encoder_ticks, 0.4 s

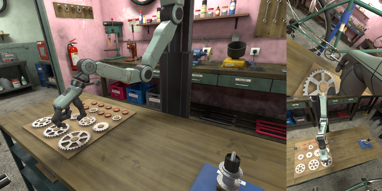R joints 28 33 79 5 -75 -7, 723 -300 100, 2 -1 -100, 94 -35 2, 31, tips 21 22 130, 22 91 132, 8 52 90, -13 48 80. Torso joints 655. Base. Camera 1150 226 450, -86 -36 -37, -36 93 -5
2367,2428,2949,2105,1198,1964,31,21,22,130,22,91,132,8,52,90,-13,48,80,655,0,0,2048

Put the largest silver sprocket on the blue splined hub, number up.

2366,2431,2956,2104,1188,1966,31,22,22,130,22,91,132,8,52,90,-13,48,80,612,0,0,2048
